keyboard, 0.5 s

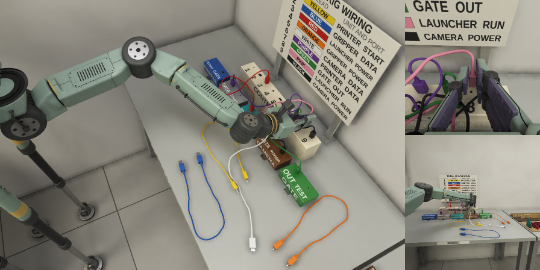R 327 758 595, 86 33 40, 43 -2 -90, 11. Base. Camera 896, 0 82 57, 100 0 0

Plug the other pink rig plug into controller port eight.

> a2 f9 w1 x11
